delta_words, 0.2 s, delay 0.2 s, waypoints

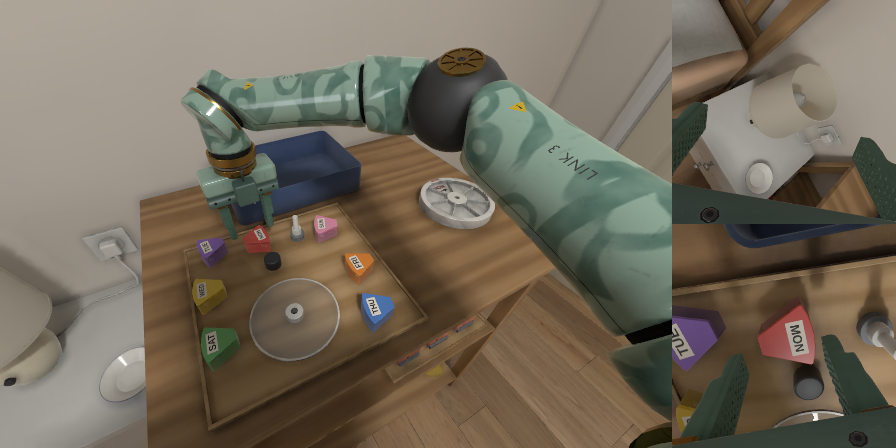R -154 355 379, 0 100 -1, 86 1 51, 56. L -527 55 -41, -55 66 51, 30 -42 86, 110. Base. Head -25 43. Camera 1221, 0 68 73, 100 0 0

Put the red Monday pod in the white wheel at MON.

R down 20 away 5 L right 0 B500500500
